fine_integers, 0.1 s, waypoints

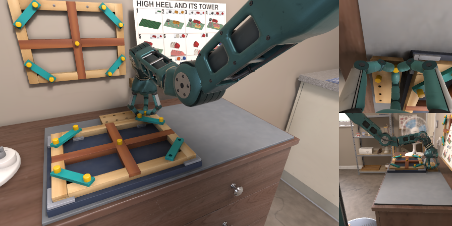R 607 -216 28, 0 0 -100, -65 76 0, 10, tips 0 -12 135, 12 7 136, -12 7 135. Base. Camera 102 296 386, 55 -71 -44, -78 -62 3
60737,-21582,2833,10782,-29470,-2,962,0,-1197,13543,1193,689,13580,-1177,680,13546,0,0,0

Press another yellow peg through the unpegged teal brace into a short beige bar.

60737,-21582,3833,10798,-29528,67,673,0,578,11989,-1308,-712,11011,1322,-720,11078,0,0,-5
